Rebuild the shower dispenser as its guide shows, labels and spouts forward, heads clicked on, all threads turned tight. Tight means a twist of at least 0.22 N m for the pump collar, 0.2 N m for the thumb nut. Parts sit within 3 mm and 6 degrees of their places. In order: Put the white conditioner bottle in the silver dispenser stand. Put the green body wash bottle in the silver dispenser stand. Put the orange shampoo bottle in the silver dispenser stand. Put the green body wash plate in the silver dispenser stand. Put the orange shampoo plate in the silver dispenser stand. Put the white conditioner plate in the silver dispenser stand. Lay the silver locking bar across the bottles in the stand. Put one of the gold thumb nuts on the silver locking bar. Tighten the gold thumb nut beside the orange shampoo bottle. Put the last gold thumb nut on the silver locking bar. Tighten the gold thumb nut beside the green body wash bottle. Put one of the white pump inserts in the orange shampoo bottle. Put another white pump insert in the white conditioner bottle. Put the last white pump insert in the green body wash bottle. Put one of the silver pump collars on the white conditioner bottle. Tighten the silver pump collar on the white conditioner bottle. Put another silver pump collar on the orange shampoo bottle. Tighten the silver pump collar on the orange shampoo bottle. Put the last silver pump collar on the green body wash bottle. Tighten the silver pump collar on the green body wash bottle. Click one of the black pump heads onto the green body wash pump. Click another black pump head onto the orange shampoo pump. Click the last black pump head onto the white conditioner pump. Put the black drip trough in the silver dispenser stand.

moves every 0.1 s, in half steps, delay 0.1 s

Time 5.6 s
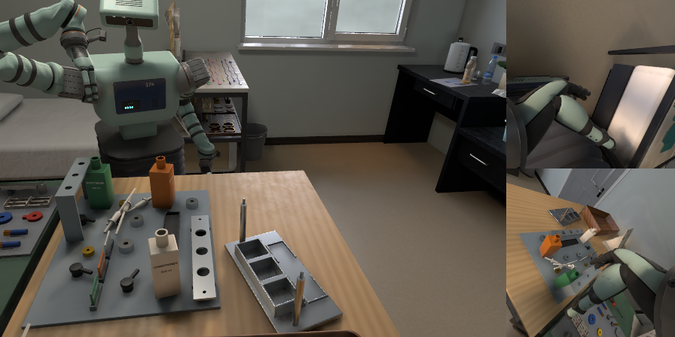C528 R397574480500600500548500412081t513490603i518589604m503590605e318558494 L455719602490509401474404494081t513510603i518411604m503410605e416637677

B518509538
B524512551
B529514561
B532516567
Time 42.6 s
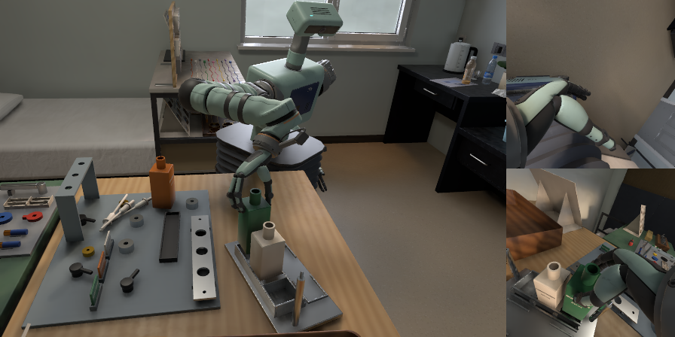C528 R506608407519589458409499458047t512509604i518568605m503569605e464575485 L593719627526510404478404485081t513510603i518411604m503410605e531637683

R499500503
R499500503
R499500503
R500502504
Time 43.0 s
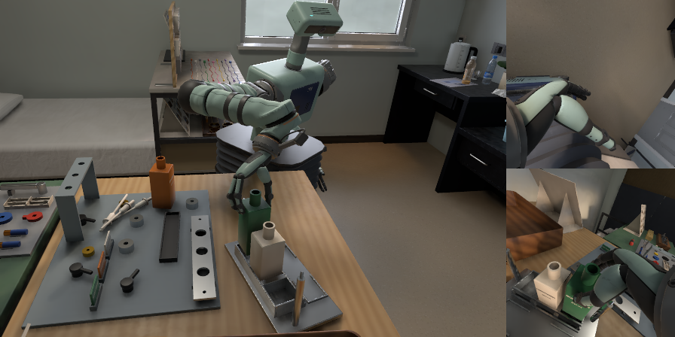C528 R506608406519588457409499458047t512509604i518568605m503569605e464575485 L593719627526510404478404485081t513510603i518411604m503410605e531637683

R499502503
R499502503
R499504503
R499510503
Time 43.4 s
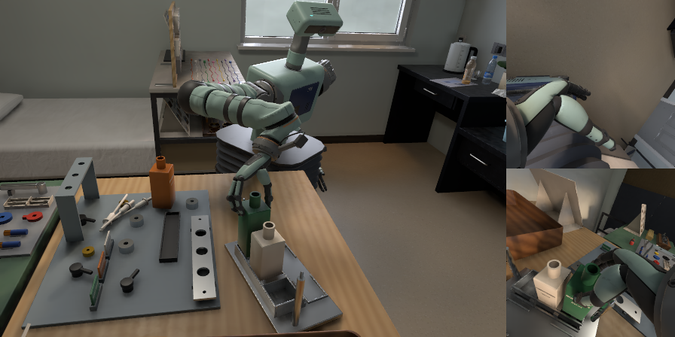C528 R506610406519588457409499458047t512509604i518568605m503569605e464576485 L593719627526510404478404485081t513510603i518411604m503410605e531637683

R500516504
R500522504
R501524502e501494502
R501516502e504486502
